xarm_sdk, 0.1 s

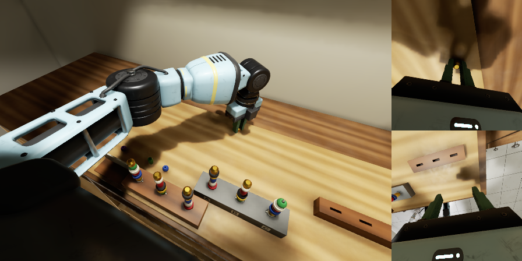R 389 -318 962, -1 0 -100, -1 -100 0, 70. L 646 85 824, 0 0 -100, 86 -52 0, 17. Base. Camera 199 35 1269, 61 30 -74, 45 -90 0
right.set_servo_cartesian([389.4, -318.2, 962.0, -179.8, 0.3, -0.7])
right.set_gripper_position(544)
left.set_servo_cartesian([646.2, 85.0, 824.4, 179.7, 0.1, 58.8])
left.set_gripper_position(129)
base.move(0.0, 0.0, 0.0)

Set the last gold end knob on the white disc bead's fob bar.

right.set_servo_cartesian([389.3, -318.3, 961.8, -179.8, 0.3, -0.7])
left.set_servo_cartesian([637.3, 80.0, 840.7, 179.7, 0.1, 58.8])
left.set_gripper_position(0)
base.move(0.2, 0.0, 0.0)
